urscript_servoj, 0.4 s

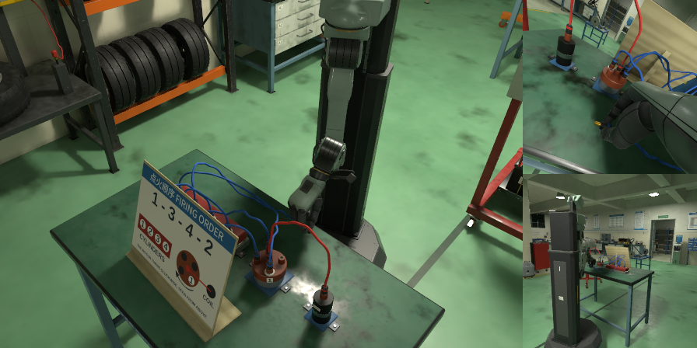R joints -15 -1 136 -19 -98 32, 512 65 857, 10 10 -99, 91 -41 5, 2, tips 19 41 148, 22 70 151, 8 54 76, -14 52 67. Torso joints 553. Base. Camera 1470 389 1920, -68 -35 -64, -45 90 -1
servoj([-0.2535, -0.0160, 2.3765, -0.3292, -1.7136, 0.5608])
rq_move(250)
set_thumb([0.019, 0.041, 0.148])
set_index([0.022, 0.070, 0.151])
set_middle([0.008, 0.054, 0.076])
set_ring([-0.014, 0.052, 0.067])
set_torso([0.553])
set_base([0.000, 0.000, 0.0000])

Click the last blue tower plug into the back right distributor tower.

servoj([-0.4579, 0.0670, 2.3168, -0.5857, -1.8093, 0.3749])
rq_move(255)
set_thumb([0.023, 0.071, 0.137])
set_index([0.027, 0.038, 0.136])
set_base([0.000, 0.000, -0.0001])
